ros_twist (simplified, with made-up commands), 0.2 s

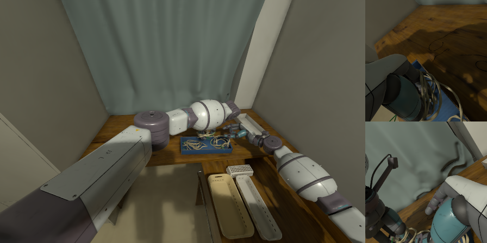R 782 -281 234, 19 94 -29, 98 -17 8, 29, tips 21 24 153, 22 92 155, 9 54 93. L 791 -165 186, 0 -8 -100, -18 -98 8, 5, tips 21 -46 152, 30 -72 154, 6 -71 153. Base. Head 0 36. Camera 174 0 750, 81 0 -58, 0 -100 0

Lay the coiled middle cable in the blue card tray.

right_twist: {linear: {x: 0.000, y: 0.000, z: 0.000}, angular: {x: 0.00, y: 0.00, z: 0.00}}
right_gripper: {position: 0.028}
right_thumb: {thumb_x: 0.000, thumb_y: 0.000, thumb_z: 0.000}
right_index: {index_x: 0.000, index_y: 0.000, index_z: 0.000}
right_middle: {middle_x: 0.000, middle_y: 0.000, middle_z: 0.000}
left_twist: {linear: {x: 0.000, y: 0.000, z: -0.020}, angular: {x: 0.00, y: 0.00, z: 0.00}}
left_gripper: {position: 0.071}
left_thumb: {thumb_x: 0.005, thumb_y: 0.043, thumb_z: -0.007}
left_index: {index_x: 0.002, index_y: -0.047, index_z: -0.005}
left_middle: {middle_x: 0.000, middle_y: -0.051, middle_z: -0.007}
cmd_vel: {linear: {x: 0.000, y: 0.000}, angular: {z: 0.00}}
head: {pan: 0.00, tilt: 0.00}
